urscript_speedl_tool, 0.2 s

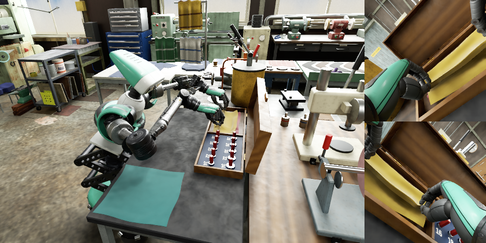R 158 553 997, 39 92 -11, 91 -40 -12, 0, tips 15 44 122, 23 56 125, 6 55 124, -10 43 56, -22 42 51. L 213 555 1183, 39 92 -11, -84 40 36, 0, tips 17 -44 122, 23 -57 125, 5 -54 123, -10 -43 56, -22 -41 51. Base. Camera 606, -2 47 88, 100 3 0

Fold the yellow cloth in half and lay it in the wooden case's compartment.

speedl(in_tool([0.001, 0.002, 0.016, 0.10, 0.04, 0.02]), a=5) # right
rq_move(255) # right
set_thumb([0.000, 0.000, 0.000]) # right
set_index([0.000, 0.000, 0.000]) # right
set_middle([0.000, 0.000, 0.000]) # right
set_ring([0.000, 0.000, 0.000]) # right
set_little([0.000, 0.000, 0.000]) # right
speedl(in_tool([-0.002, -0.001, 0.013, -0.12, -0.01, 0.01]), a=5) # left
rq_move(254) # left
set_thumb([0.000, 0.000, 0.000]) # left
set_index([0.000, 0.000, 0.000]) # left
set_middle([0.000, 0.000, 0.000]) # left
set_ring([0.000, 0.000, 0.000]) # left
set_little([0.000, 0.000, 0.000]) # left
set_base([0.000, 0.000, 0.00])
